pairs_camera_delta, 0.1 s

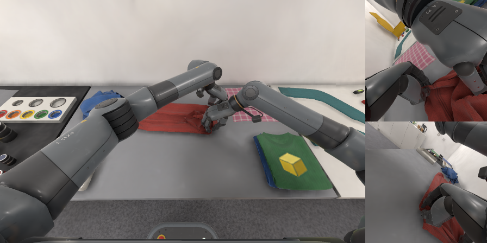R 125 31 625, -9 64 76, -100 -5 -7, 1, tips 17 41 121, 25 58 124, 6 60 123, -13 56 121. L 154 -62 704, -6 60 80, -100 -4 -5, 0, tips 17 -44 120, 25 -59 124, 6 -59 123, -13 -56 121. Base. Head 0 50. Camera 1296, 0 -64 -76

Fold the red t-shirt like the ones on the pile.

R: position x=-1 y=+3 z=+3 rotation rx=-0.4 ry=+0.1 rz=-0.1 grip=-1 thumb thumb_x=+4 thumb_y=+26 thumb_z=-13 index index_x=-1 index_y=-18 index_z=-7 middle middle_x=+0 middle_y=-10 middle_z=-3 ring ring_x=+0 ring_y=-1 ring_z=+0 | L: position x=-2 y=+2 z=+5 rotation rx=-0.2 ry=-0.3 rz=+0.2 thumb thumb_x=+4 thumb_y=-23 thumb_z=-12 index index_x=-2 index_y=+20 index_z=-8 middle middle_x=+0 middle_y=+9 middle_z=-3 ring ring_x=+0 ring_y=+1 ring_z=+0 | base forward=+0 left=+0 turn_left=+0.0
